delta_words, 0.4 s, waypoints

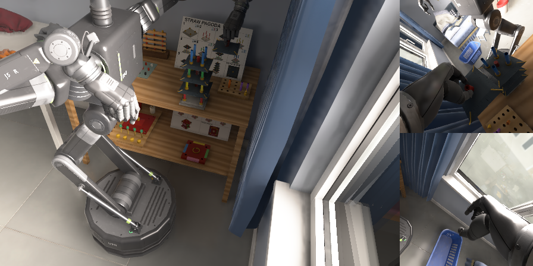R -162 527 575, 0 100 0, 99 0 -16, 23, tips 15 20 125, 15 73 125, 7 44 74, -10 40 66, -22 39 59. L 181 644 1277, 0 100 -1, 49 0 87, 5, tips 15 -32 124, 16 -59 126, 7 -45 63, -10 -43 56, -22 -41 51. Base. Camera 1757, 6 70 71, 100 -8 0

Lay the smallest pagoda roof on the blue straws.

R right 0 open 1t500500500i500500500m500500500r500500500l500500500 L left 94 up 25 near 4 cw 2 close 5t501485495i502514495m500500501r500500500l500500500 B500500500
